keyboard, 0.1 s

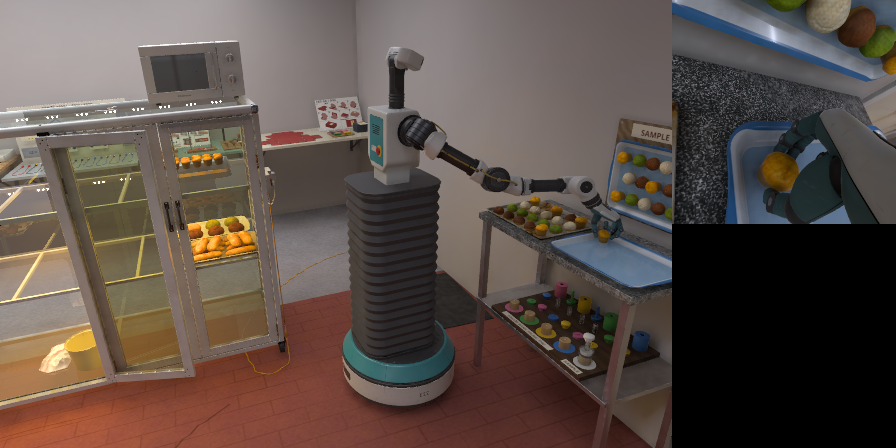R 989 775 1652, 0 100 0, 95 0 -32, 36, tips 15 21 124, 24 71 126, 7 72 124, -10 41 60, -21 40 54. Base. Camera 807, -2 38 93, 100 5 0

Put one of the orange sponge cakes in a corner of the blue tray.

> d1 r1 x1 thumb 0 -3 0 index 0 2 1 middle 0 1 1
